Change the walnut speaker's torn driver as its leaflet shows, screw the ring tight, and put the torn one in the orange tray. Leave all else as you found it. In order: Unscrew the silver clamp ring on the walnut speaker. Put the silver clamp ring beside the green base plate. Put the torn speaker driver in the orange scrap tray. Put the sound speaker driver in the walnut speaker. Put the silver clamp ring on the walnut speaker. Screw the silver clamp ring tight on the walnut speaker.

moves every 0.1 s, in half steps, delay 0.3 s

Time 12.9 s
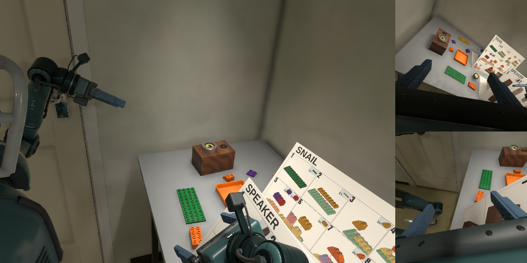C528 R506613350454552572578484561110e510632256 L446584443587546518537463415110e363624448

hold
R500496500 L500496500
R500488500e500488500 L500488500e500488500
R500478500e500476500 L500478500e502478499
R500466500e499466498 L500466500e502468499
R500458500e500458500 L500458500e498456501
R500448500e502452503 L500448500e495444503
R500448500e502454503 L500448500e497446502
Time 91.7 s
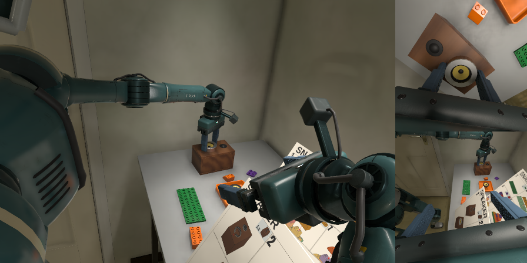C528 R523565335470552580589484544110e509584242 L519641485500600500431500427058e457574444

L498512501500550500500
L498512501500550500500
L498512501500550500500
L498510501500550500500
L499512503500550500500
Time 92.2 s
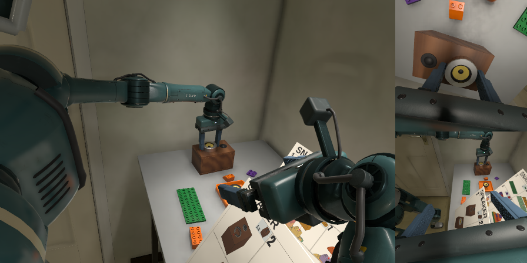C528 R523565335470552580589484544110e509584242 L519642484500600500407500464058e457574444

L499512503500550500500
L499512503500550500500
L499512503498550501500
L499512503498550501500
L499510503500550500500
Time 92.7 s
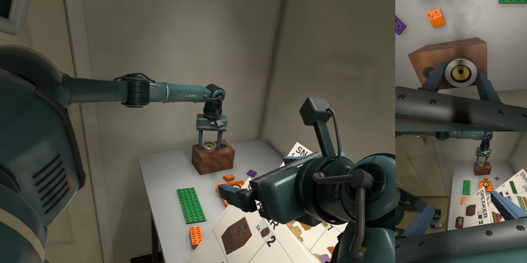C528 R523565335470552580589484544110e509584242 L518642484500600501400500507058e457574444

L502502499500484500500
hold
L500500500
hold
hold
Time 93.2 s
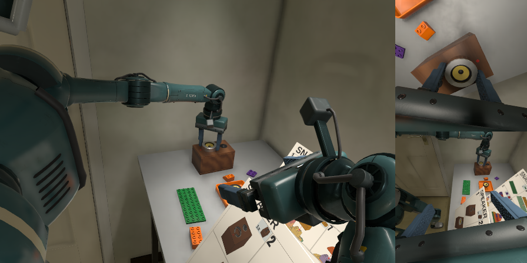C528 R524565336470552580589484544110e509584242 L519642485500600500403500523058e457574443

L498506501
L498512501500502500500
L498512501500512500500
L498512501500526500500
L498512501498534501500
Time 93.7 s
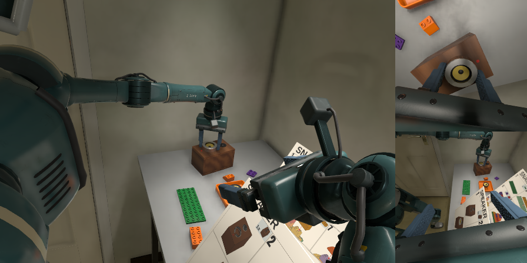C528 R524565335470552580589484544110e509584242 L519642485500600500402500522058e458574443

L497510499499534503500
L496510498501524502500
hold
hold
hold
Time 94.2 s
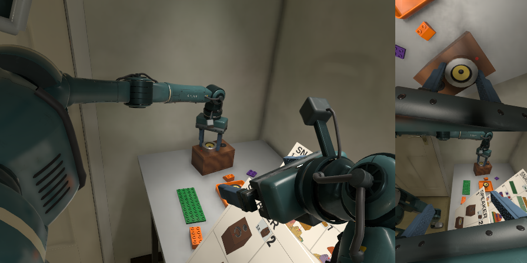C528 R524565335470552580589484544110e509584242 L519642485500600499409501542058e458574442

L498506501500502500500
L498502501500500500513
hold
L498500501
hold
L500496500
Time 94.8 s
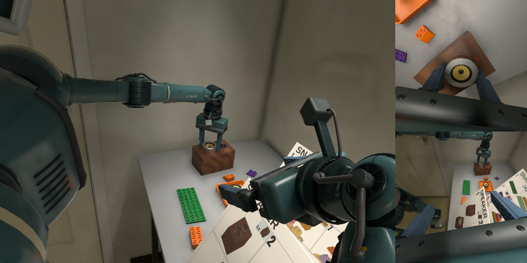C528 R524565336470552580589484544110e509584242 L519642485500600500410500543063e457574443

L500484500
L498468501502498499500
L491452504507492495500
L477444506510488490507
L464440508514484485500
